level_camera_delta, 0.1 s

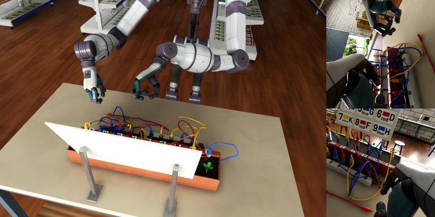R -280 754 909, 30 95 0, -13 4 -99, 9, tips 24 37 133, 26 79 135, 9 54 93. L -47 684 829, 14 72 -68, 94 11 31, 12, tips 24 -35 133, 26 -81 135, 9 -54 93. Base. Camera 861, 3 66 75, 100 -4 0

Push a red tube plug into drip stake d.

R500508502501504515501t500499499i500500500m500500500 L525477536503517496499t500501500i500500500m500500500 B500500500
